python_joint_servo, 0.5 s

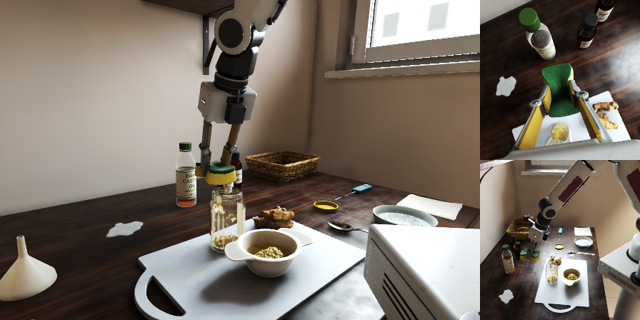R joints -53 30 108 -23 21 40, 401 445 136, 33 21 -92, 55 -83 1, 35. Camera -208 343 275, 98 7 -21, 8 -100 2
arm.servo_j([-0.929, 0.526, 1.894, -0.400, 0.367, 0.690])
arm.gripper.move(0.035)

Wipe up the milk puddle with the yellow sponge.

arm.servo_j([-1.118, 0.720, 1.646, -0.413, 0.423, 0.764])
arm.gripper.move(0.033)
